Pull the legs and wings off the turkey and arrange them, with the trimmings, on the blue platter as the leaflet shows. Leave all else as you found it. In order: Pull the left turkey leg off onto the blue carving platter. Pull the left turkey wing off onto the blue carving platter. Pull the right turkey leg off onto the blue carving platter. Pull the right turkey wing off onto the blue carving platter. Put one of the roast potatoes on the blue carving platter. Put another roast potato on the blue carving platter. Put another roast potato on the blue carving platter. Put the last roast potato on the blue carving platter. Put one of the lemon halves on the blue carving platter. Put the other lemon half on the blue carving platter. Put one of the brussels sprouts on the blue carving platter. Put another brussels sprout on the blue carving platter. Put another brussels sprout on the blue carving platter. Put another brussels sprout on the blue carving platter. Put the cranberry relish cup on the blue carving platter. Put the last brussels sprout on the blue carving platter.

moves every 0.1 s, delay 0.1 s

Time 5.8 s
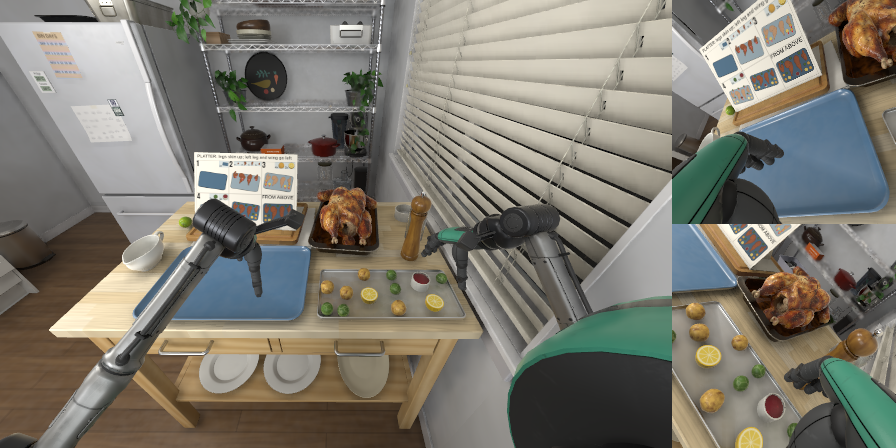C534 R566605353500600499461501592096t515488623i521606624m504606625r487607622l472604602e592603264 L457598345500600501539501408096t515512623i521394624m504394625r487393622l472396602e424590258 E477534

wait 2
Li501500500r500511501l500502501
Li502500500m501500500r500542494l502524507
Lm502500500r502564467l506554496
Li502500500r503553448l507562468
Lr502525453l504540454
Lr501504475
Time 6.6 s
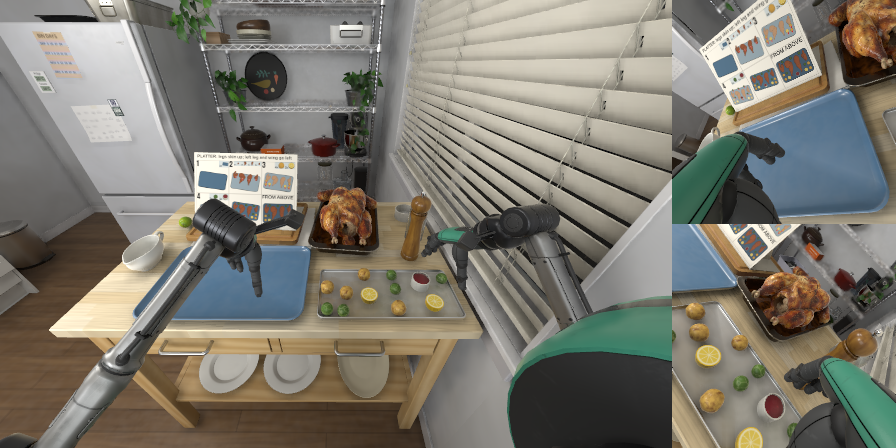C534 R566605353500600499461500592096t515488623i521606624m504606625r487607622l472604602e592603264 L457598345500600501539501408096t515512623i523395624m506394625r489456593l477448599e424590258 E477534

Ll501500485
Lr500500498l501500497
Lr500500498l501500498
Ri501500500r500489501l500498501
Ri502500500m501500500r500458494l502476507 Ll500500498
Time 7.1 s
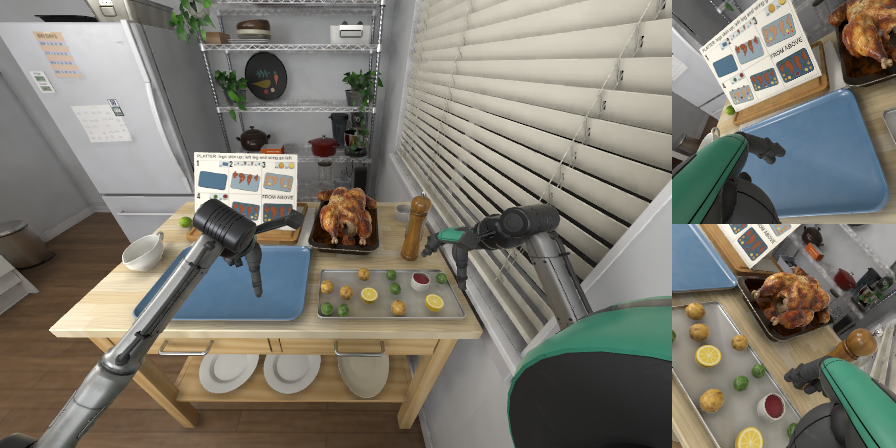C534 R566605353500600499461500592096t515488623i521606624m504606625r487605622l472604602e592603264 L457598345500600501539501408096t515512623i524395624m506394625r490460567l479461562e424590258 E477534

Rm502500500r502436467l506446496 Ll500500498
Rm502500500r503447447l507438468
Ri501500500r502475452l504460454
hold
Rl501500485
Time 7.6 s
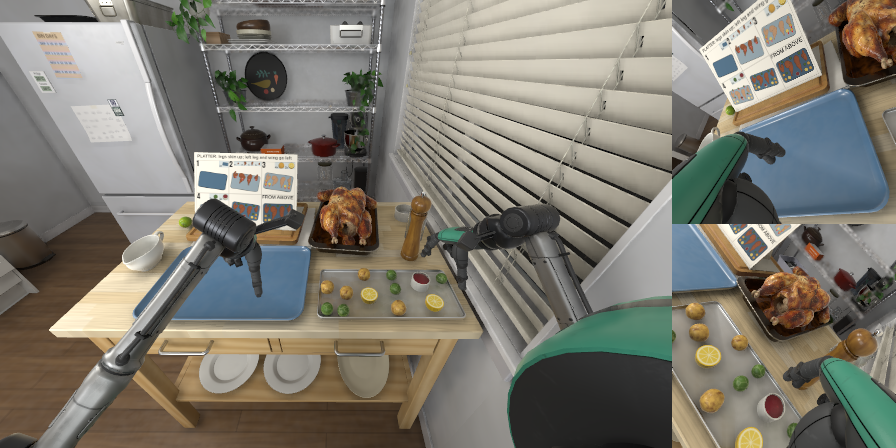C534 R566605353500600499461500592096t515488623i523605624m506606625r490540570l478538570e592603264 L457598345500600501539501408096t515512623i524395624m506394625r490460566l479461560e424590258 E477534

Rr500500498l501500497
Rl501500498 B502501499
B506502495
Rl501500498 B512504489
Rl500500498 B518506483
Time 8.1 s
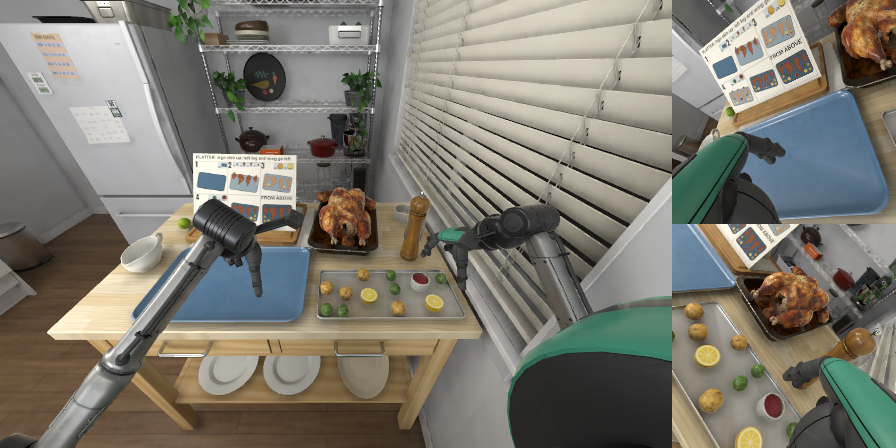C534 R566605353500600500461500592096t515488623i524605624m506606625r490540567l479539562e592603265 L457598345500600501539501408096t515512623i524395624m506394625r490460566l479461560e424590258 E477534

B525509479
B530510474
B535512470
R499500501 B538513466
B542514464
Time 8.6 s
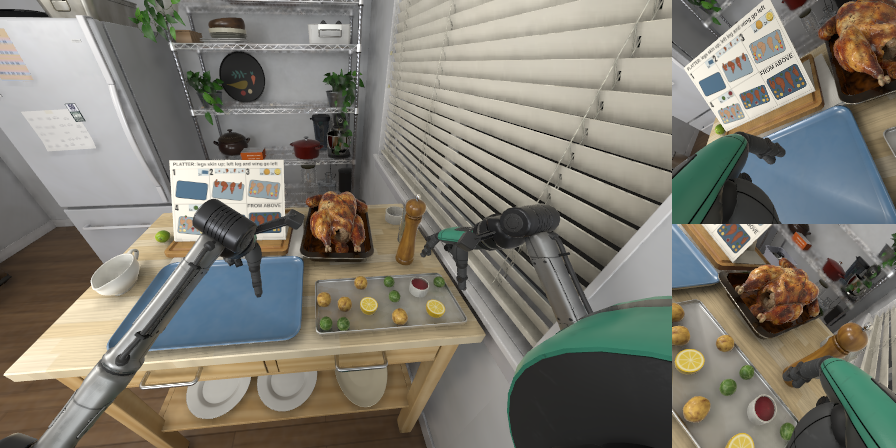C534 R566605353500600500461500592096t515488623i524605624m506606625r490540567l478539560e593603264 L457598345500600501539501408096t515512623i524395624m506394625r490460566l479461560e425590256 E477534

B544514462
B545514461
B545514460
B545514461
B544515462
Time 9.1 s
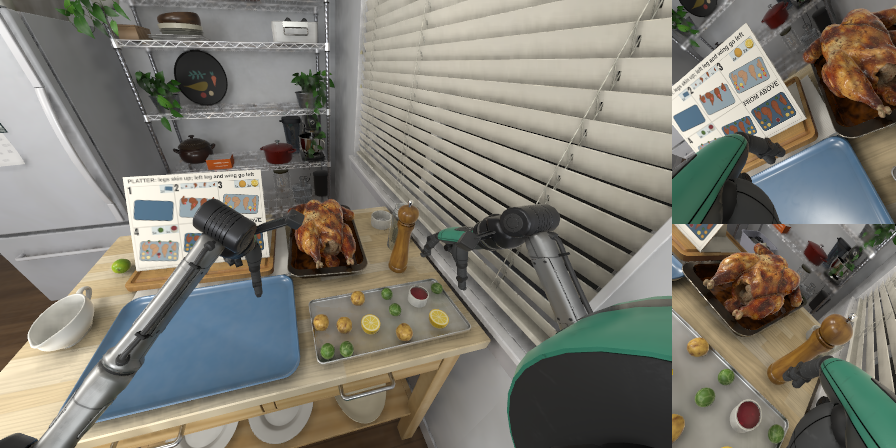C534 R566605353500600499461500592096t515488623i524605624m506606625r490540567l478539560e593603264 L457598345500600501539500408096t515512623i524395624m506394625r490460566l479461560e426590255 E477534

B541514465
B537512467
B533511471
B529510475
B523508480
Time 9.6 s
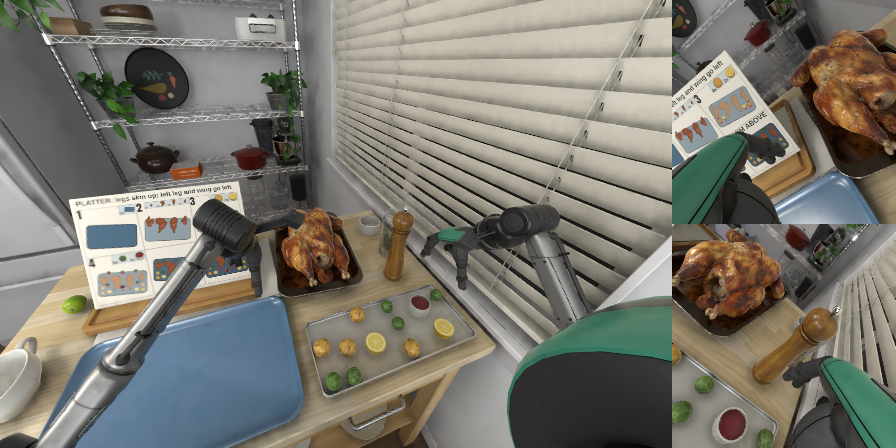C534 R566605353500600499461501592096t515488623i524605624m506606625r490540567l478539560e593603263 L457598345500600500539500408096t515512623i524395624m506394625r490460566l479461560e426590256 E477534

B516505486
B510504491
hold
hold
hold
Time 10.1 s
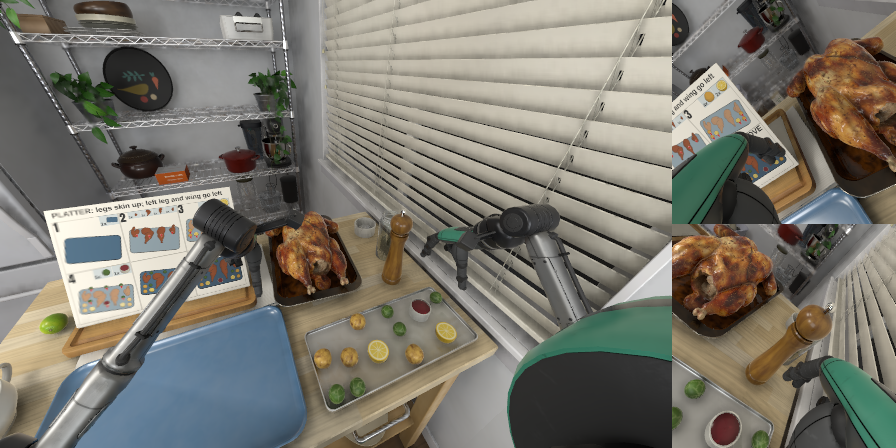C534 R566605353500600499461501592096t515488623i524605624m506606625r490540567l478539560e592603264 L457598345500600500539500408096t515512623i524395624m506394625r490460566l479461560e425590258 E477534

hold
hold
hold
E510506
E536519
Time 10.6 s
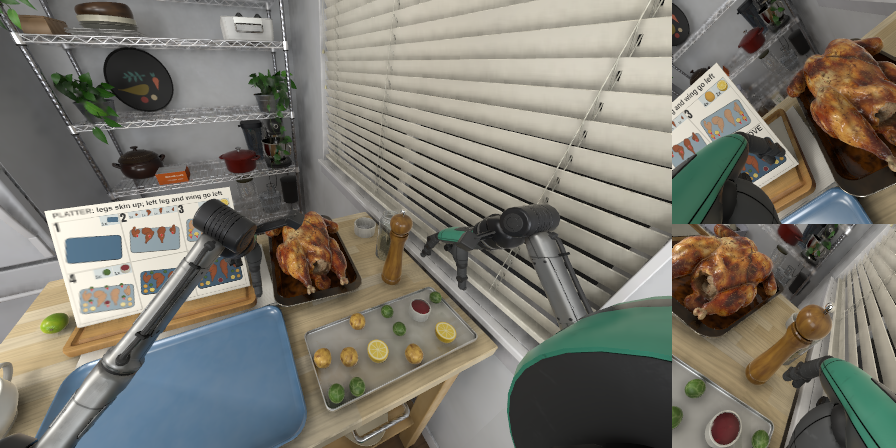C534 R566605353500600499461501592096t515488623i524605624m506606625r490540567l478539560e592603264 L457598345500600501539500408096t515512623i524395624m506394625r490460566l479461560e424590258 E477534

E569536
E596550
E605555
E592549
E561532
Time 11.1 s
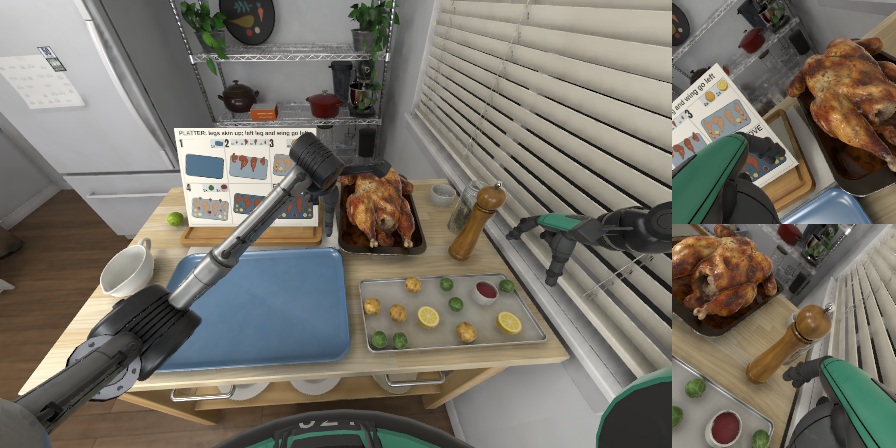C546 R608601321500600500499500600096t515488623i524605624m506606625r490540567l478539560e598598229 L504594354500600501501501400096t515512623i524395624m506394625r490460566l479461560e441586287 E500546

hold
hold
hold
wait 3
B500499500
B502492499
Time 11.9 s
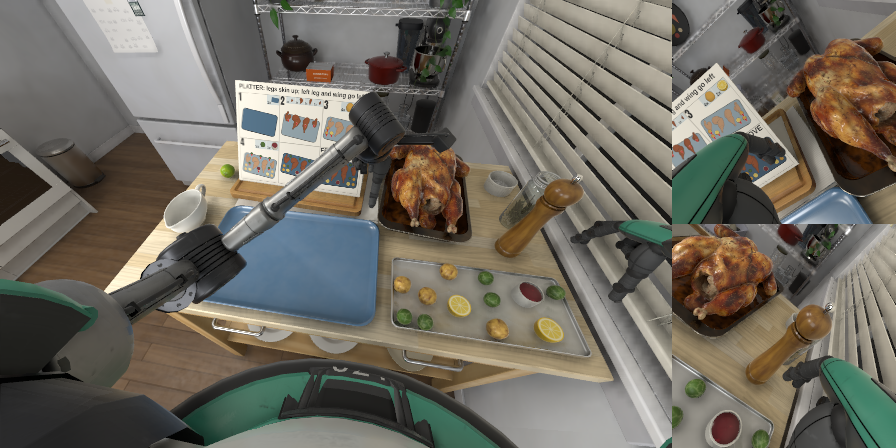C551 R621600304500600500514500599096t515488623i524605624m506606625r490540567l478539560e597597214 L524593353501600500485501401096t515512623i524395624m506394625r490460566l479461560e451585297 E509550

B505479499
B507468498
B507465498
B506472498
hold
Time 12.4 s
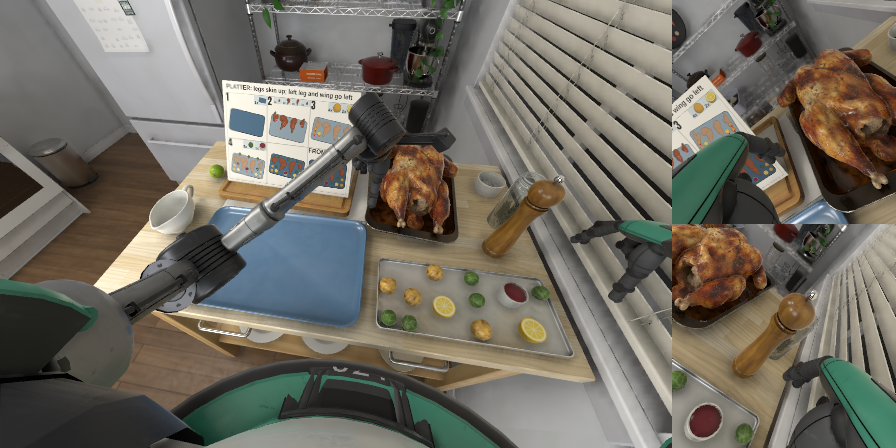C551 R621600304499600499515501599096t515488623i524605624m506606625r490540567l478539560e597597214 L523593353500600500485500401096t515512623i524395624m506394625r490460566l479461560e451585296 E509550

hold
hold
hold
hold
hold
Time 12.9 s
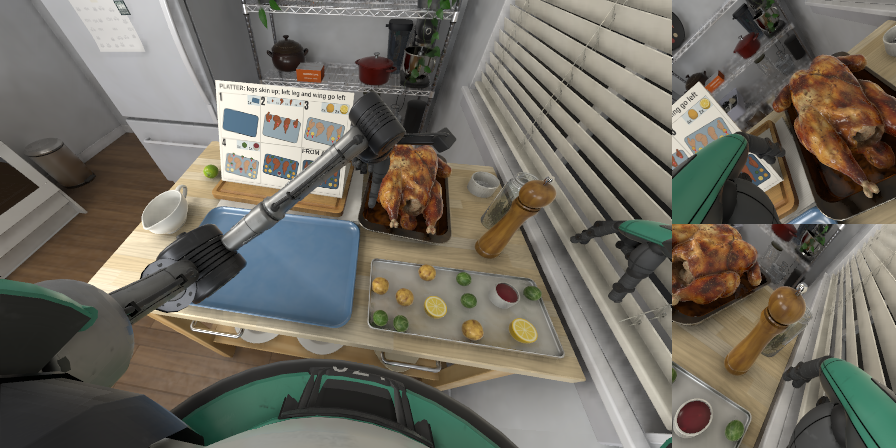C551 R622599304500600500514500599096t515488623i524605624m506606625r490540567l478539560e600597214 L524592353501600501485501401096t515512623i524395624m506394625r490460566l479461560e453585297 E509550

hold
hold
hold
hold
hold
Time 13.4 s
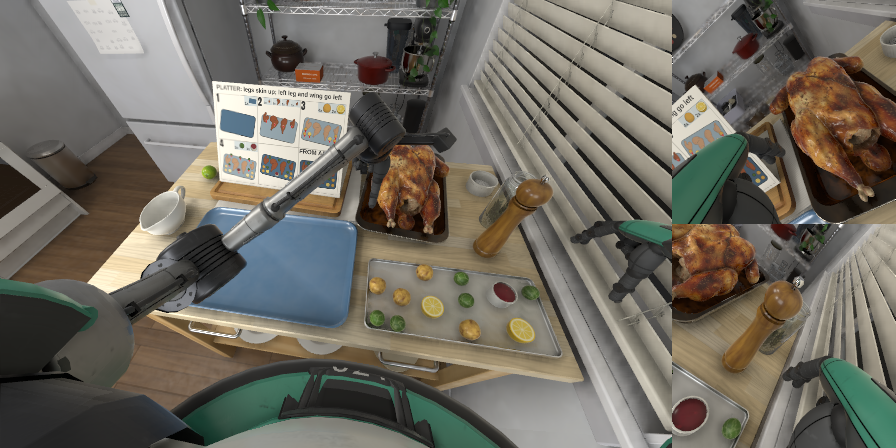C551 R621599304500600500514500599096t515488623i524605624m506606625r490540567l478539560e597597214 L524593353501600500485501401096t515512623i524395624m506394625r490460566l479461560e451585297 E509550

R501491501500498499500t500505501i500491501m500494500 L503496501500504500500t500495501i500508501m500506500
R498480505500496499500t500511501i500486501m500489500 L503493503500508500500t500489501i500514501m500511500e492492507
R489469513501493498500t500511501i500486501m500488500 L501496505501512500500t500489501i500513501m500512500e485489509
R480464522501491497500t500513500i500489500m500488500 L499502506502516500500t500494500i500504500m500510500e483493506
R473465531501491496500t500512500i500489500m500488500 L499506507502519500500t500495500i500502500m500505500
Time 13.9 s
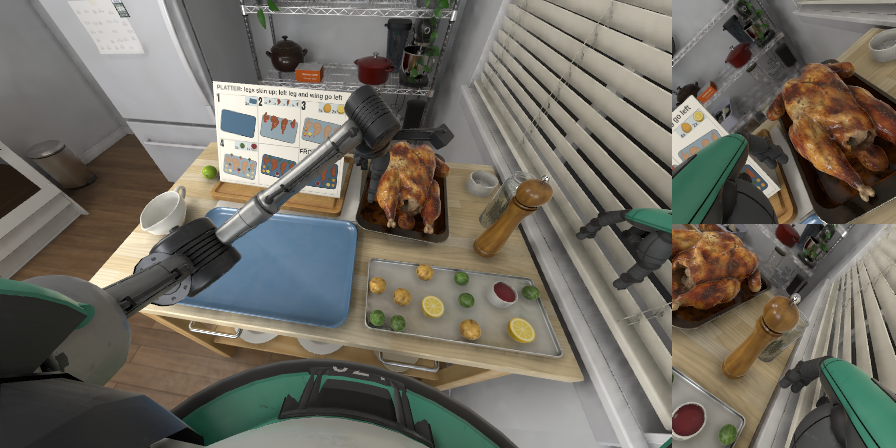C551 R619592306501600500509500600082t515497624i524592626m506597625r490540567l478539560e600595218 L524591354500600501475501403082t515503624i524407626m506404625r490460566l479461560e447582299 E509550

R471471536501492496500t500513500i500489500m500488500 L500508507503520500500t500495501m500501500
R470478539501493497500t500513500i500489500m500488500 L502509507504520499500t500484501i499508500m500505500r500499498l500500498
R469483540501493498500t500512500i500488500m500488500 L502510506504519498500t500496500i500501500m500502500r500499500l500500499
R467486542502493498500t500510500i500488500m500488500 L502511506505519498500t500489500i500504501m500507500r500500498l501500498
R466489543502493498500t500509500i500487500m500488500e495491542 L501512506506519497500t500507499i500497500m500499500r500500501l501500501
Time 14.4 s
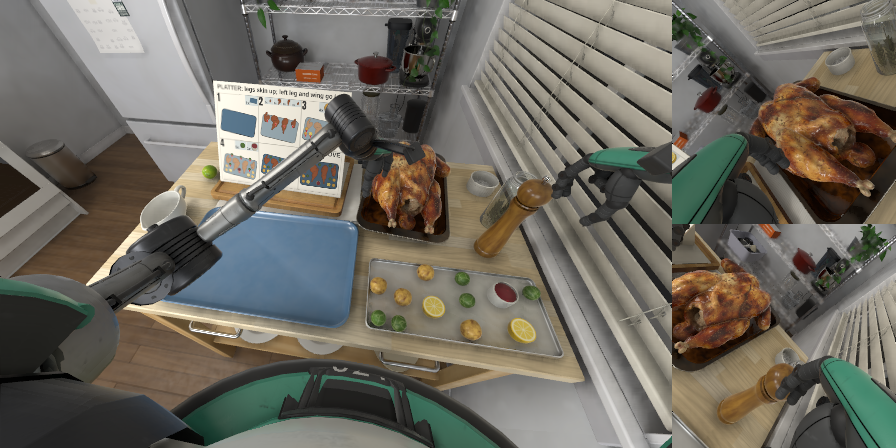C551 R605578324508600502495499600046t515516624i524576626m506578625r490540567l478539560e611585237 L525595358502600507444507417063t515490625i523413626m506411625r490459565l478461559e440582298 E509550

R465492543502494498500t500509500i500494500m500488500 L501513506507518496500
R464494544502494499500t500510500i500494500m500495500 L501512506507518495500l500500501
R464497544503494499500t500509500i500496500m500495500 L501512506508517495500t500503500
R465499544503494498500t500504499i500494499m500497499r500500499l501500499 L501512507508517494500
R465501543502494498500t501516495i499489497m500489496r500500497l501500498 L502513506509516492500
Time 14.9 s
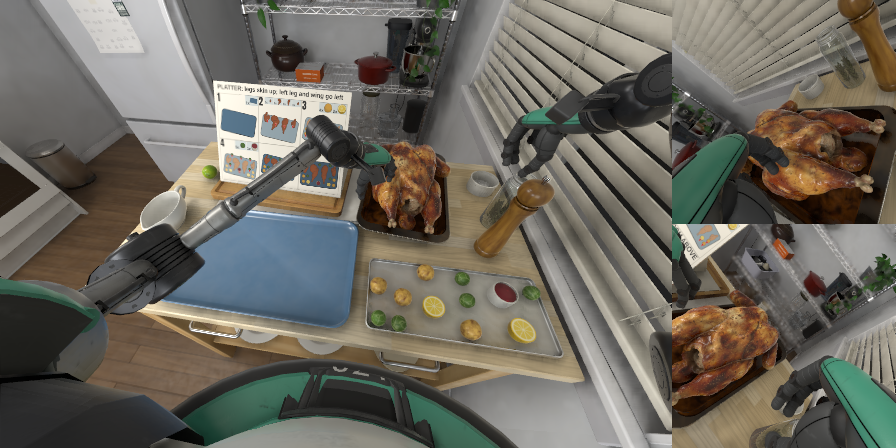C551 R586575349511599505482497598017t515531624i524562626m506564626r490540566l478539560e604579262 L526602362513597519420521444072t515497624i523410626m506410625r490460566l479461560e432584295 E509550

R465503543502493498500t500500499i500499500m500499500r500501500l501500500 L501513506509516491500
R464506544503493498500t501509498i499497499m500496499r500501499l500500499 L501513505509515490500
R464508543503493498500t499493502i501506501m500504502r500500501l500500501 L501512505509514489500
R465511543503493498500t500496502 L502512505509512488500
R466515542503493498500r500500501 L502512505510511487500
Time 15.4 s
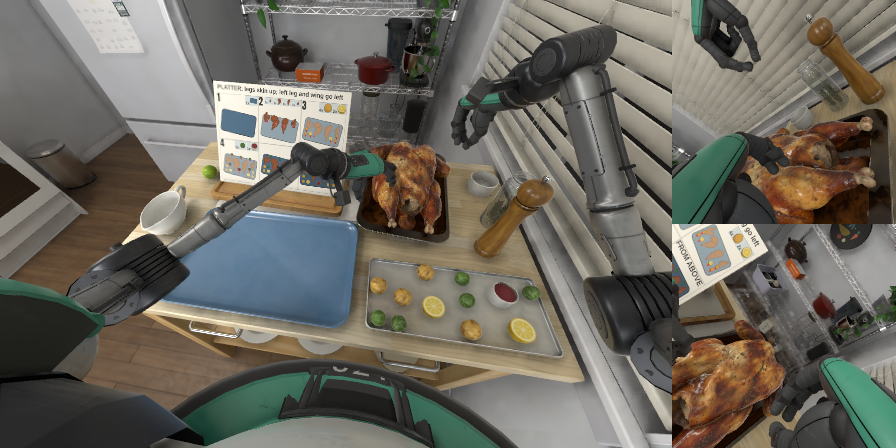C551 R568577371515598509471496595008t515536623i523558625m506560624r490540565l479539559e591574278 L528608365535590528414542472072t515497625i523410626m506410625r490460566l479461560e428586291 E509550

R467520540503493498500t500498501 L501511505510510486500
R468525538503492498500 L502510505510509485500
R472532533504491498500 L503509504510508484500
R478537527504490498500 L503509503510507483500
R486533517503492498500 L503508503510505483500
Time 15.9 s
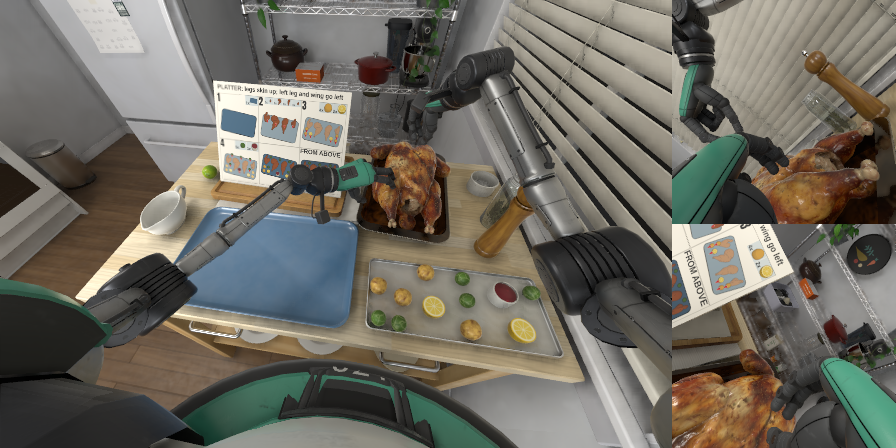C551 R553589390517597515458494590014t515532624i524561625m506561625r490540566l479539560e579570286 L530613368561572534425566495072t515497625i523410626m506410625r490460566l479461560e435594284 E509550

R492525508503494499500 L503508503510504483500
R497514502 L503507503509503483500
R499506500501499500500 L503506502509502484500
L502504501507501488500
L501503501505501492500
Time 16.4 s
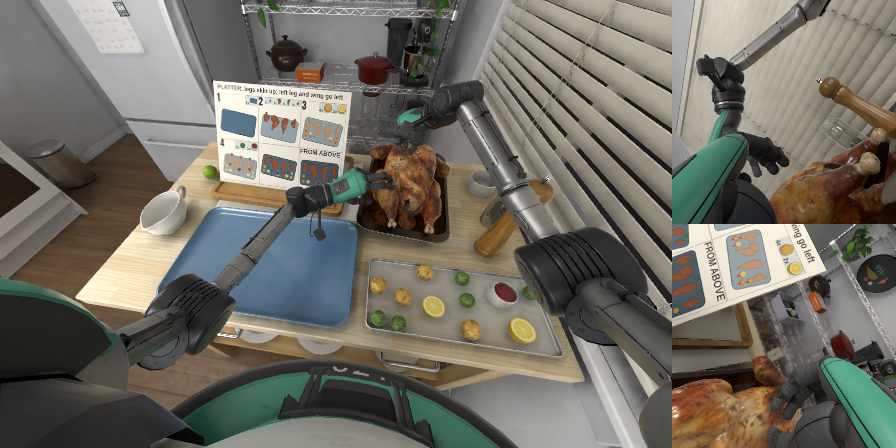C551 R550598394517597519451492587014t515532624i524561625m506561625r490540566l479539560e577572286 L532616370579547539446584510072t515497625i523410626m506410625r490460566l479461560e447598282 E509550

L501501501502500496500
hold
L500499500500500500500
hold
hold
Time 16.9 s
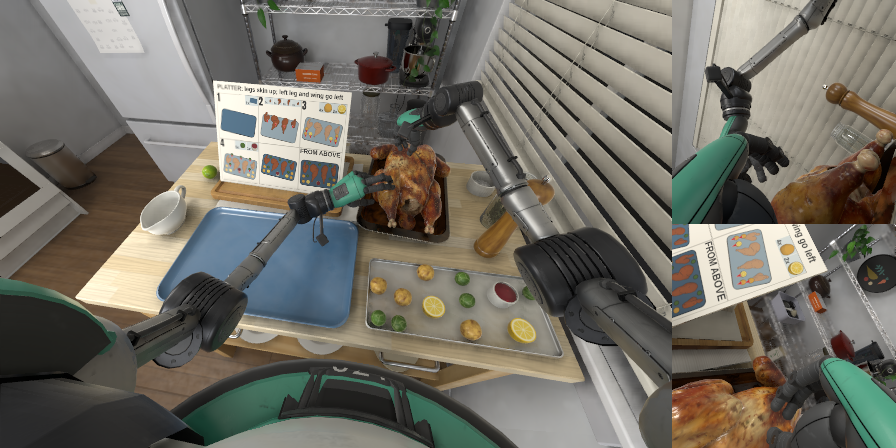C551 R550598394518597519451492587014t515532624i524561625m506561625r490540566l479539560e577572286 L532616370583539540453587514072t515497625i523410626m506410625r490460566l479461560e451597282 E509550

R500507501 L505504502
R499515503 L511507504500499501500
R499520504 L514508505
R499519505 L513508506501499501500
R499515503 L511508506
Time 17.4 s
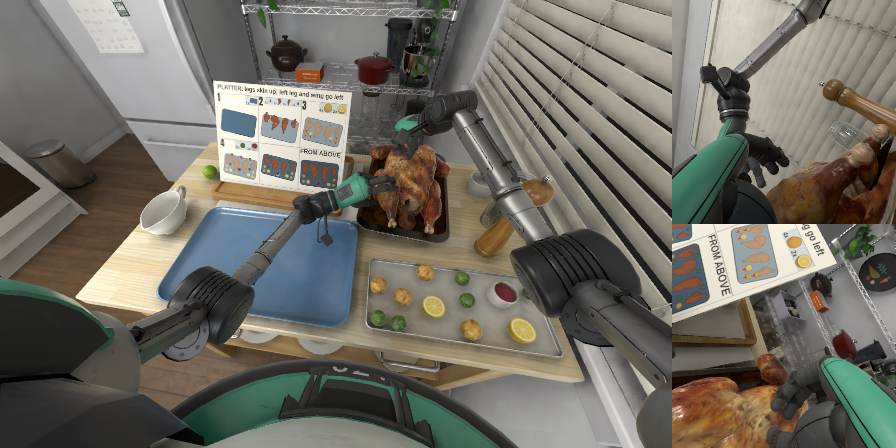C551 R550604395517597519451492587014t515532624i524561625m506561625r490540566l479539560e575573286 L537619371582539541452587513072t515497625i523410626m506410625r490460566l479461560e456594286 E509550

R499511501 L510507505t500498500i500501500m500503500
R500508500 L508506505t500496500i500504500m500505500e510484515
R500508499 L507505504e508484515
R501507499 L504503503t500496500i500504500m500501500e505490509
Ri500500501 Lt499496500i500504500
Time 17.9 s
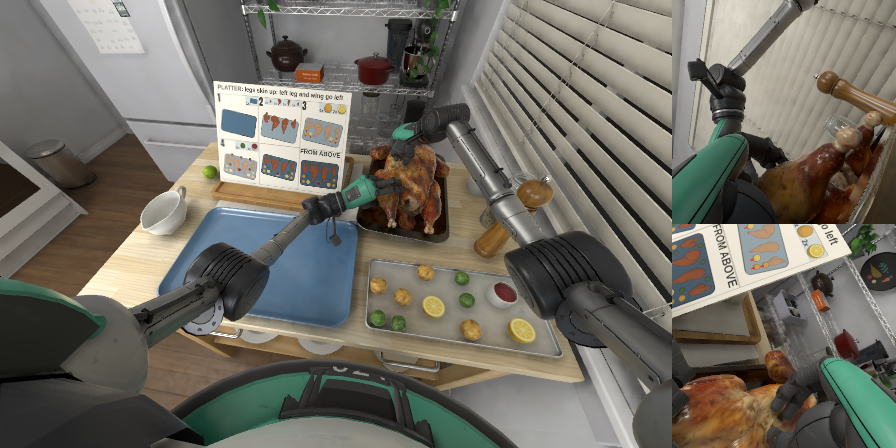C551 R549608396517597520451491587013t515533624i524561625m506561625r490540566l479539560e574574286 L541622374582539541452587514066t516494625i523413626m506413625r490460566l479461560e461588292 E509550

R501507500 Lt499496500i500504500
Rt501499500i500501501 Lt499496500i500504500
Lt499496500i500504500
Lt499496500i501500500
Lt499496500i500499500
Ri500503500 Lt498496500
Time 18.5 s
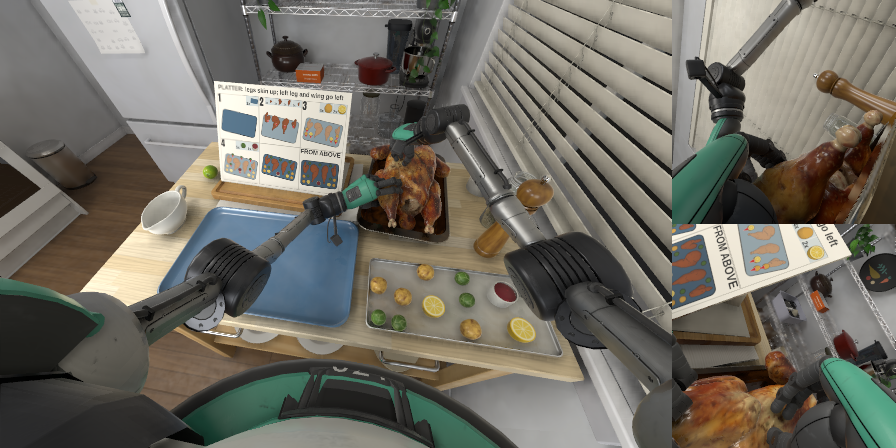C551 R549608396517596520451490587014t515532624i523560625m506561625r490540566l479539560e575574286 L541622374582539542452586514061t517490625i524417626m506412625r490459565l479461559e462587293 E509550

Ri501503501 Lt499493500i500504500m500504500
Lt500474496i499513498m500513498r500500498l500499498
Lt502458488i498522496m500522495r500500497l501500497
Ri501503501 Lt503453485i498523495m500524494l501500497
R502508500 Lt503452483i498525495m499526493r500500497l501499498
R502513500 Ll501500498
R502517500i501504501 Lr500500497l500500498
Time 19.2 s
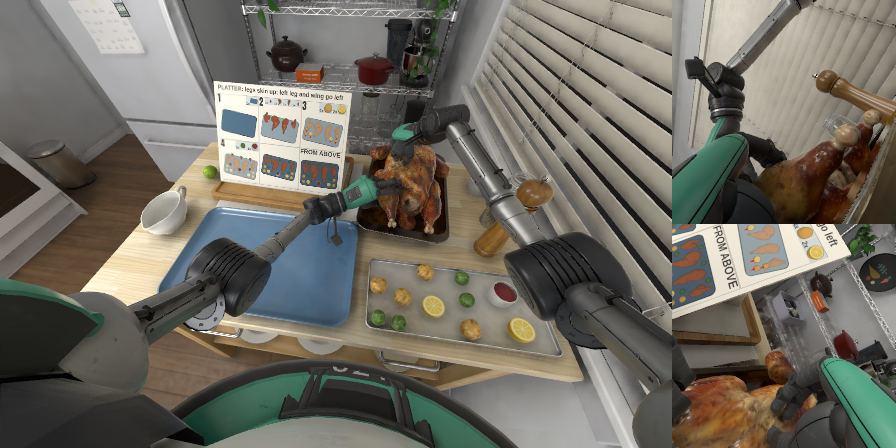C551 R549608396517596520451490587013t515532624i524560625m506561625r490540566l479539560e575574286 L542622374582539541452586514054t517487625i524421625m506414625r490459562l479461556e462587293 E509550

R502518500 L500497502i497522495m500527493l500500498
L499493503t504453483r500499497l500500498
Ri501503501 L497490503
Rt501504499i500499500m500498499r500500499l500500499 L496486503i497520495m500525494r500499497l500499498
Rt501509498i499497499m500496498r500500497l501500497 L496483503
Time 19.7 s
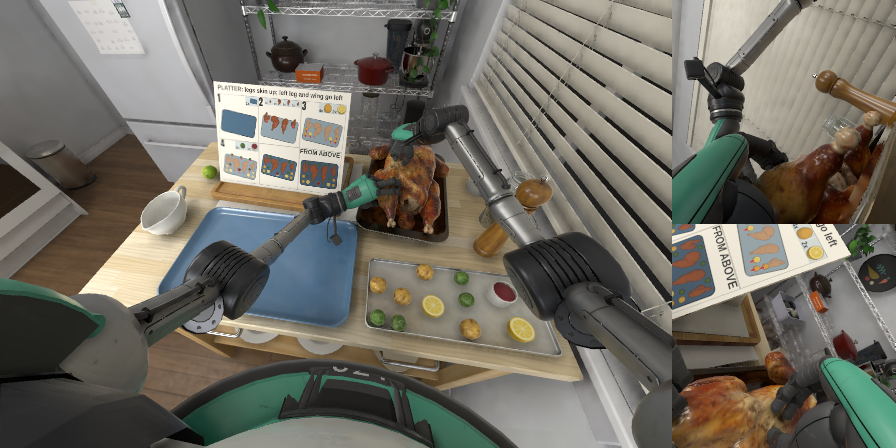C551 R549608396517596520451490587014t515532624i524560625m506561625r490540566l479539560e574574286 L541622374582540541451586514054t516489624i525424625m506416625r490458558l479460553e460589292 E509550

Rt501513497i499495499m500494498 L495480503
Rt501514496i499494498m500495498r500500497 L494474502
Rr500500498l500500498 L493467501i497517495m500520494r499499499l500499499
R504508495t500499500i500502501m500501500r500500499l500500499 L491468500
R504498496t499490503i501507502m500507502r500500502l500500501 L494474501t499451484i498520494m501522493
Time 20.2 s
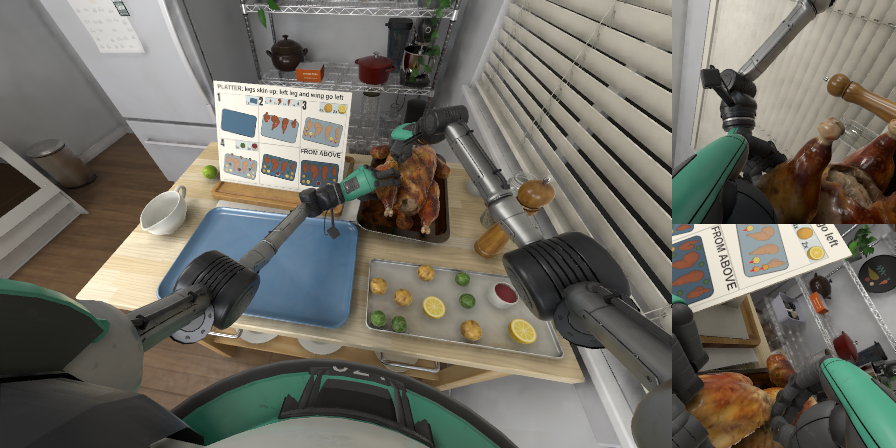C551 R549609397516596521451490587000t516544620i522555622m506555622r490540562l479539556e575574286 L539613374582539541452586514052t520490624i524426625m505419625r490457556l478459551e454593288 E509550

R503483499t499485504i501510503m500510503r500501503 L495475503500500500500
R502469501t499487503i501509502r500501503l500500502 L496480501t497451485i498520495
R500468499i501505501r500500502l500500502 L497488499
R498476497 L498494498
R498488497 Lt497451484
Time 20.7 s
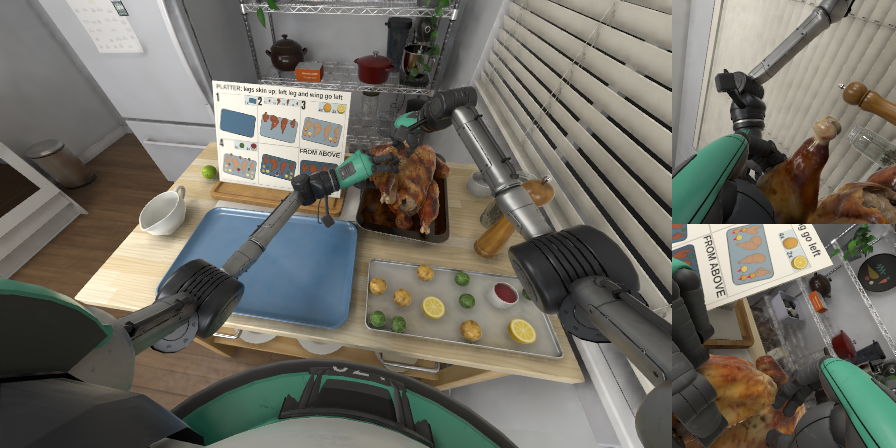C551 R549600395517597519451492587020t515529624i524565625m506565625r490541565l479539558e575571286 L536604374582540541451586513052t519490624i524426625m505419625r489457556l478458551e449594286 E509550

hold
hold
hold
R500499500
hold
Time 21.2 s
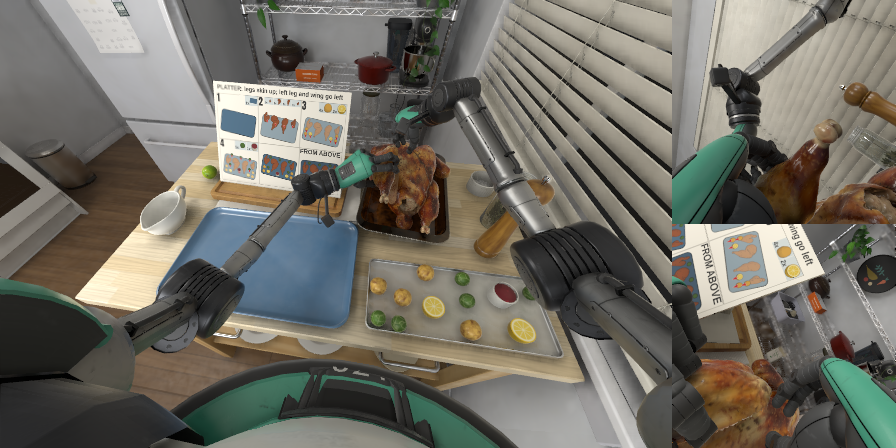C551 R549597395517597519451492587022t515529624i524566625m506565625r490540566l479539559e575570287 L536604375582540541452587513052t517489624i525426625m506418625r489457556l478458551e450594286 E509550

L500498498
L500497498
Lt498451485i497519495
hold
hold
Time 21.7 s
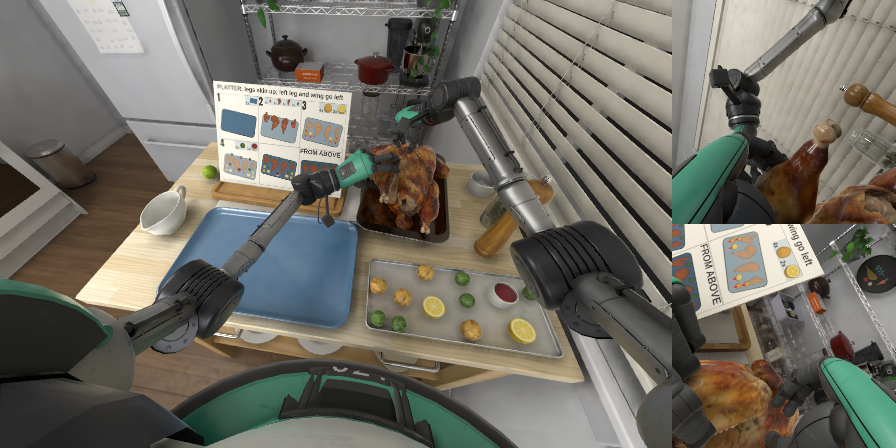C551 R549597395517597519451492587022t515529624i524566625m506565625r490540566l479539559e575570287 L536603374582539541452587513052t516489624i524426625m506418625r489457556l478458551e450594286 E509550

R508492498 L498489499501501504500
R518485498 L495479497502502509500e478494507
R532479495 L486469494502503514500e462490509
R541479492 L475468489502504517500e451485510
R539482492 L463472484502504519500e444481507
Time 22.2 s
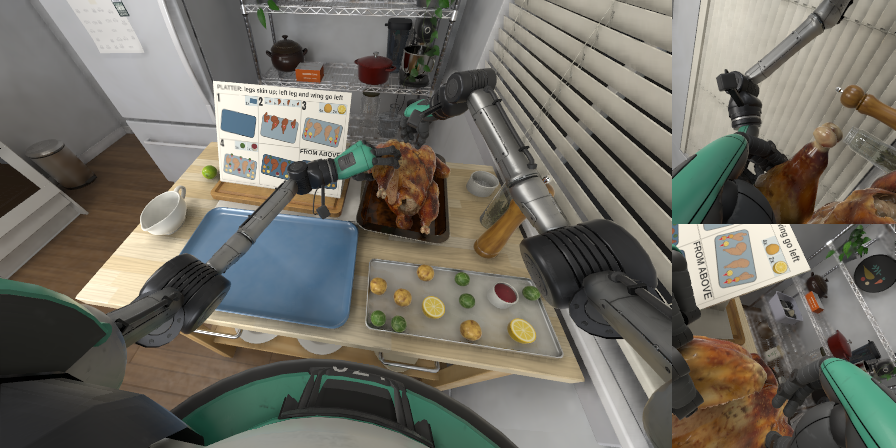C551 R556592395518597519451492587022t515529624i524566625m506565625r490540566l479539559e579569287 L534597373578548539443581516052t514489624i524426625m506418625r489457556l478458551e441592288 E509550

R529488493 L454480480503504519500e442478501
R515493496 L448488478503504517500e445478494
L446494478502504516500e450479489
R500499499 L446500478502504515500e455480485
L446505478503504515500t502452485m500525492e459481482
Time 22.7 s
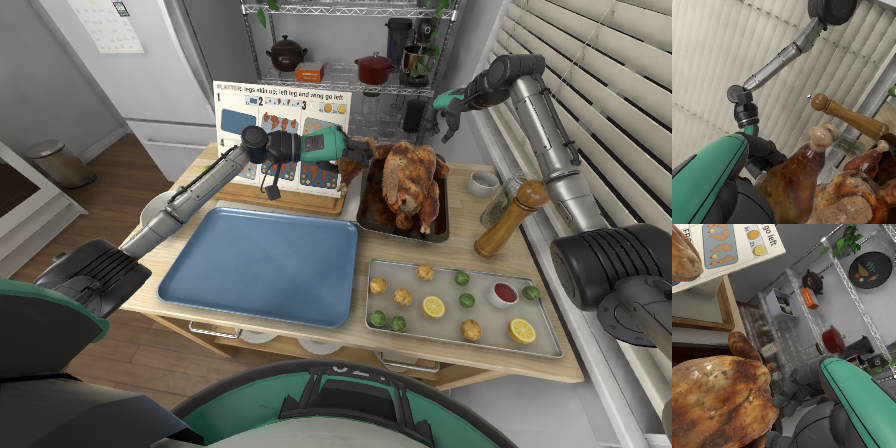C551 R569587392517597519451492587022t515529624i524566625m506565625r490540566l479539559e586568285 L510589364562569537422558523052t514489624i524426625m506417625r489457556l478458551e413582287 E509550

L447508478503504514500e462480479
L447511478502503514500e464480477
L448513479503503513500e467478476
L449516479503503513500e469477475
L449518480503503513500e472474476
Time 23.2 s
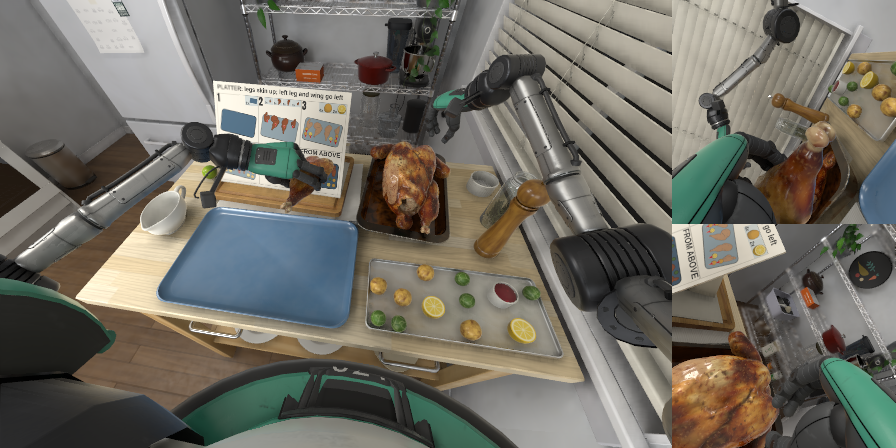C551 R569587392517597519451492587022t515529624i524566625m506565625r490540566l479539559e586568285 L483595353546581537412537529052t514489624i524427625m506417625r489457556l478458551e394572276 E509550

L450521480503503514500e475473476
L452524481504504514500e479472478
L454527481504504514500e481467480
L456532482504504515500
L460535482505503516500t503452485
